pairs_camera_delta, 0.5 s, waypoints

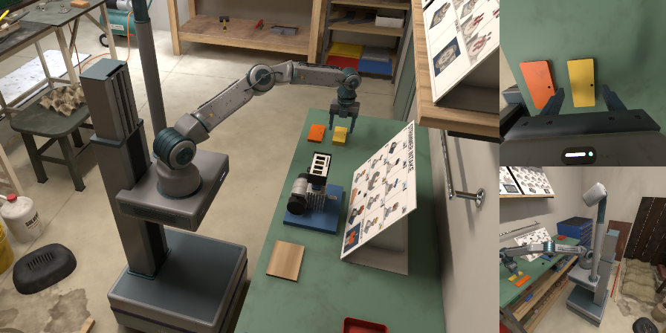R 374 -156 1666, 0 77 64, 96 18 -21, 72. Base. Camera 987, 0 -77 -63

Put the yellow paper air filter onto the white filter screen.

position x=+1 y=+27 z=+24 | base forward=+0 left=+0 turn_left=+0.0
